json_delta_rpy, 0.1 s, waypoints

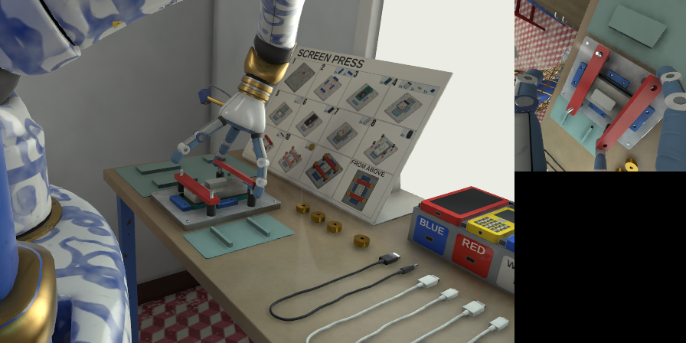R 315 -332 62, -7 39 -92, 22 -89 -40, 142, tips 0 -92 141, 82 42 141, -73 42 144. Base. Camera -441 -117 359, 88 -33 -35, -33 -94 6

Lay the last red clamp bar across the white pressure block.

{"arm": {"position": {"x": -0.7, "y": 1.5, "z": -5.8}, "rotation": {"roll": -8.0, "pitch": -2.0, "yaw": 0.1}, "thumb": {"thumb_x": 0.0, "thumb_y": 0.2, "thumb_z": 0.4}, "index": {"index_x": -11.6, "index_y": -2.3, "index_z": 5.4}, "middle": {"middle_x": 11.9, "middle_y": -2.2, "middle_z": 4.5}}, "base": {"forward": -0.8, "left": 0.7, "turn_left": 0.0}}
